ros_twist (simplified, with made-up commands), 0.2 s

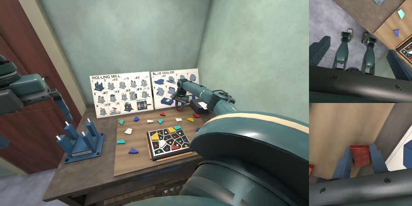R 453 -621 36, 0 0 -100, 99 14 -1, 34. L 414 44 336, 0 0 -100, 0 -100 0, 110. Base. Head -41 35. Camera 96 -58 533, 62 -54 -57, -66 -75 0

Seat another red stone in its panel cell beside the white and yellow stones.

right_twist: {linear: {x: 0.000, y: 0.000, z: 0.000}, angular: {x: 0.00, y: 0.00, z: 0.00}}
right_gripper: {position: 0.000}
left_twist: {linear: {x: 0.000, y: 0.000, z: 0.000}, angular: {x: 0.00, y: 0.00, z: 0.00}}
left_gripper: {position: 0.110}
cmd_vel: {linear: {x: 0.000, y: 0.000}, angular: {z: 0.00}}
head: {pan: 0.00, tilt: 0.00}
